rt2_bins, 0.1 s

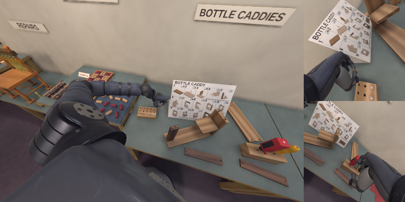R 468 -361 314, 0 1 -100, 88 48 1, 7, tips 18 31 106, 18 63 108, 7 44 74, -10 40 66, -21 39 59. L 490 285 122, -1 -2 -100, -91 42 0, 0, tips 17 -36 106, 19 -54 108, 7 -45 63, -10 -42 56, -22 -42 51. Base. Head 40 51. Camera 109 49 726, 48 41 -77, 64 -77 0

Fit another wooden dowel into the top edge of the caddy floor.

0 128 128 128 128 128 128 236 128 128 128 128 128 128 128 128 128 128 128 128 128 128 128 133 112 133 127 128 122 255 128 128 128 128 128 128 128 128 128 128 128 128 128 128 128 128 128 128 128 128
